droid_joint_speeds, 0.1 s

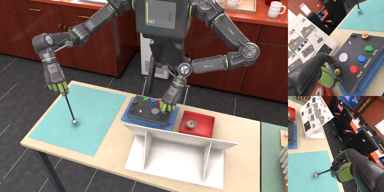R joints 62 32 -23 62 64 -88 -37, 626 -293 1040, 0 1 -100, 71 71 0, 14, tips 15 32 125, 24 60 125, 7 61 126, -10 40 62, -21 39 56. L joints 60 52 -90 120 28 -58 64, 429 142 861, 0 0 -100, -94 34 0, 31, tips 15 -24 125, 24 -70 125, 7 -70 125, -10 -41 66, -22 -39 60. Torso joints 472. Base. Camera 1280 328 1789, -68 -25 -69, -32 95 -2

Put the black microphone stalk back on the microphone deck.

[0.15, 0.00, 0.00, -0.01, 0.01, -0.13, 0.06, 1.00, 0.000, 0.000, 0.000, 0.000, 0.000, 0.000, 0.000, 0.000, 0.000, 0.001, -0.001, -0.016, 0.000, 0.000, 0.000, 0.00, 0.00, 0.00, 0.00, 0.00, 0.00, 0.00, 0.65, 0.000, 0.000, 0.000, 0.000, 0.000, 0.000, 0.000, 0.000, 0.000, 0.000, 0.000, 0.000, 0.000, 0.000, 0.000, 0.000, 0.000, 0.000, 0.00]
